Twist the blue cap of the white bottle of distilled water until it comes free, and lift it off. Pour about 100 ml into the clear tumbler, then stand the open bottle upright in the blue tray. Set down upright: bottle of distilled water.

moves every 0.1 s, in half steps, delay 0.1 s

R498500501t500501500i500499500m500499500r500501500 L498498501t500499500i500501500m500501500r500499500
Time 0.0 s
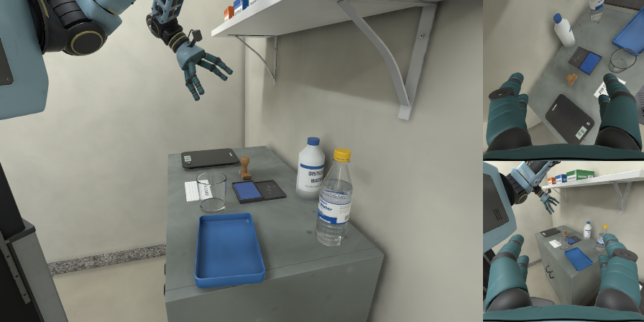C522 R444507287533510594594503466112t519434631i519566631m481566631r481434631e364543253 L482520452564575485441536428112t519566631i519434631m481434631r481566631e475445398

R499500504502502506500t500512500i500488500m500488500r500512500 L499502498500498500500t500488500i500512500m500512500r500488500
R506500513502504516500 L505506496498494499500
R514500527503508534500t500511500i500489500m500489500r500511500 L514512492493488498500t500490500i500511500m500511500r500489500
R525500545507512556500t500510499i500490499m500490499r500510499 L524520489489482497500t500493501i500513502m500513502r500487502
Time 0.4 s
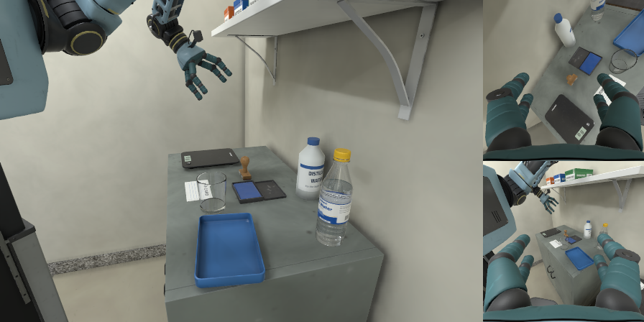C522 R445508288534511594593508465095t519445631i519556632m481556632r481444632e364543253 L482520452565575486443536427095t519555631i519444631m481444631r481556631e475445398

R533502559510518580500t500510500i500490500m500490500r500510500 L537530484483474498500t500498500i500502500m500502500r500498500
R543504571513524600500t500504501i500494501m500494501r500506501 L550540480479466498500t500489501i500516501m500516501r500484501
R546506575517532614500t500515500i500476499m500476499r500524499 L558546476476460496500t500501499i500499499m500499499r500501499
R545508573519538619500t500504500i500494500m500494500r500506500e551468475 L561548473476456494500t500491500i500514500m500514500r500486500
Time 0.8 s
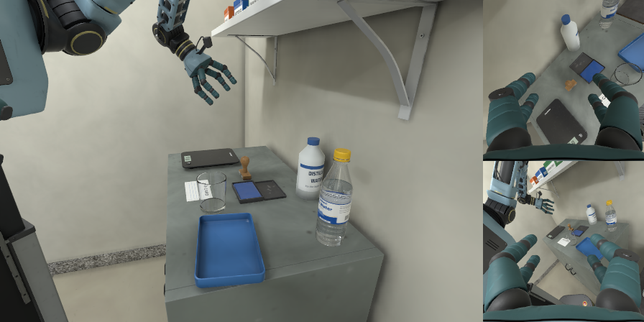C522 R451508297535521591577549459076t519454632i519546632m481546632r481454632e367540250 L489525449567573489455529416078t519548632i519454632m481454632r481546632e475445396

R541508565519544621500t500516498i500477497m500477497r500523497e555468481 L563550472474456495500t500506499i500492499m500492499r500508499
R536510556519548619500t500495499i500508499m500508499r500492499e558468486 L565550472474454495500
R532510547516550612500 L565550472474454495500
R527510538515548600500t500491500 L563548472474456495500i500495499m500495499
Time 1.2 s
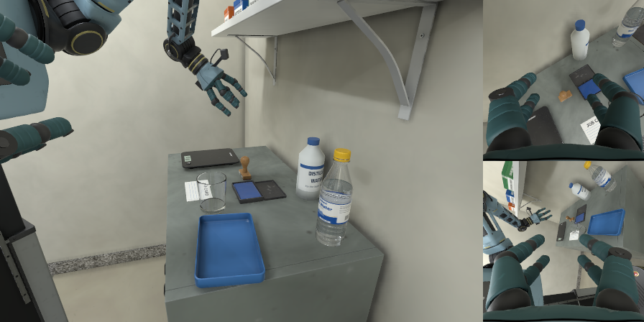C522 R459511308537538585511589455061t519460631i519537631m481537631r481463631e378533245 L501535445572570497480516403086t519552631i519449632m481449632r481551632e475445392

R521508530514540579500 L557544472476458496500r500502499
R514506521510530558500 L551540475479464498500
R508504512506520536500 L540530481482472497500
L527522486487480497500
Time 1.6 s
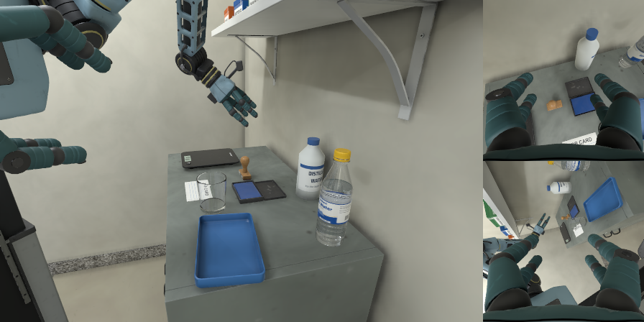C522 R462512312537546581472588462071t519456631i519543631m481543631r481457631e383531245 L510541441573569503500504400089t519553631i519448631m481448631r481552631e475445390

L514512490493486498500
L505506495
hold
L498500499500500500500
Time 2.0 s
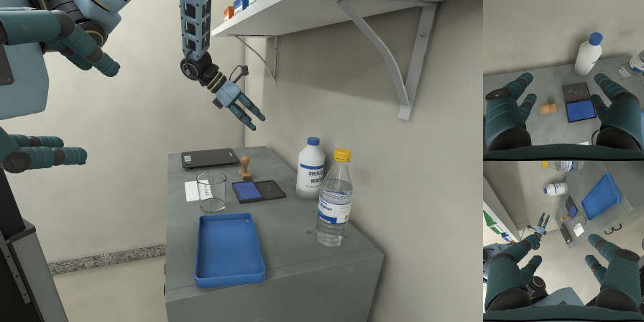C522 R463512312537547580466587464071t519456631i519544631m481544631r481456631e384530245 L513543440573568506508500400089t519553631i519448631m481448631r481552631e476446390

hold
L498498501
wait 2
R496498499
R493498498 L496496499
L494496500
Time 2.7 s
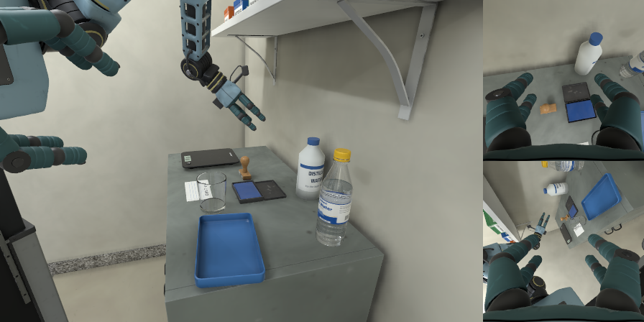C522 R463512312537547580466587464071t519456631i519544631m481544631r481456631e384530245 L513543440573568505507500400089t519553631i519448631m481448631r481552631e476446390

hold
hold
hold
hold
L498498501e511516478
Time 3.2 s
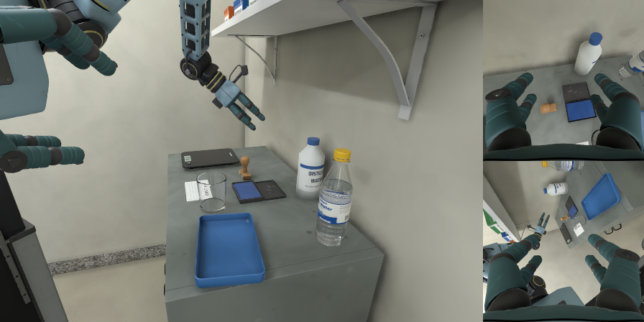C522 R462512312537547580466587464071t519456631i519544631m481544631r481456631e384530245 L513543440573568505507500400089t519553631i519448631m481448631r481552631e475445390

Le528552443
Le540590412
L498498499e543620399
Le534638399
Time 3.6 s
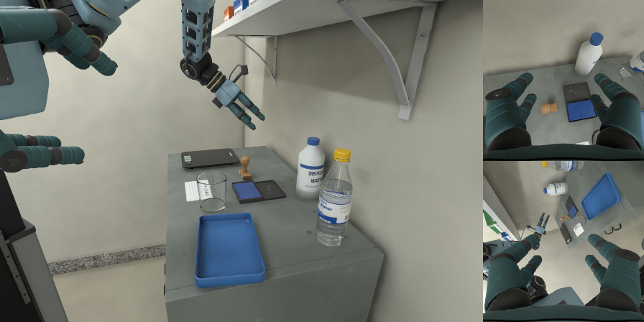C522 R462512312537547580466587464071t519456631i519544631m481544631r481456631e384530245 L513543440573568505507500400089t519553631i519448631m481448631r481552631e481456379

Le522650409
Le509656419
Re502498499 L496500499499500498500e494664433
Le482666449
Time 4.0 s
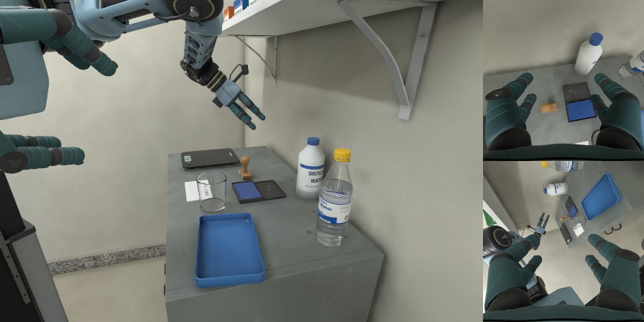C522 R462512312537547580466587464071t519456631i519544631m481544631r481456631e384530245 L513543440572569505507500400089t519553631i519448631m481448631r481552631e483474369

L498500499e469668463
Le458664476
Le447658490
Le437652503
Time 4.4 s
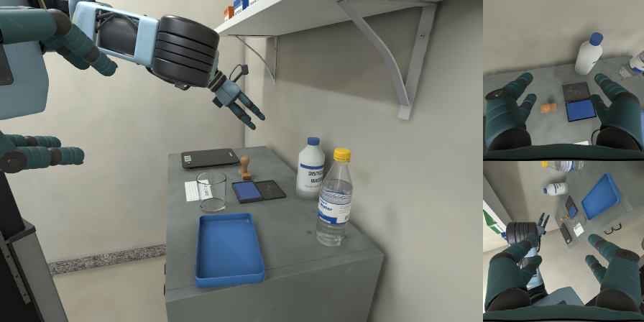C522 R462512312537547580466587464071t519456631i519544631m481544631r481456631e384530244 L512543440572569505508500400089t519553631i519448631m481448631r481552631e480500362

R496498501 L498498501e428646516
L498498501e421638528
Le414628540
Le408618550
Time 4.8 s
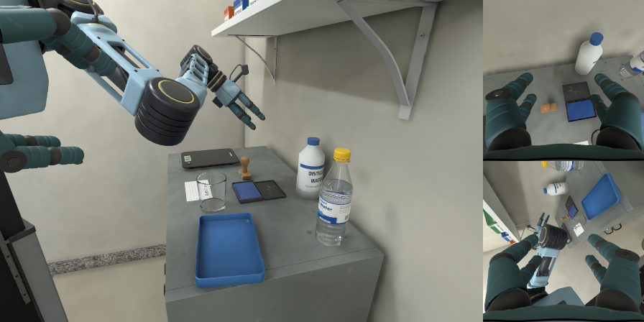C522 R462512312537547580466587464071t519456631i519544631m481544631r481456631e384530244 L512543440572569506508500400089t519553631i519448631m481448631r481552631e466529365

Le403608562
Le413586561
L498498499
hold
